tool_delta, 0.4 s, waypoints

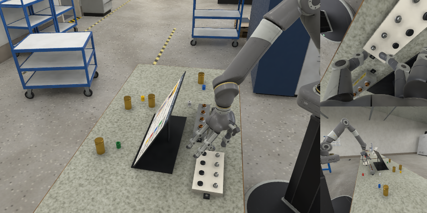R 233 770 905, 0 100 0, -92 0 -40, 30, tips 0 -28 176, 30 125 157, 0 25 178, -30 124 157. Base. Camera 854, -1 54 84, 100 2 0

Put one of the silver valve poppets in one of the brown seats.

R502500540500500500499t500501500i500501499m500500500r500500500 B500500500
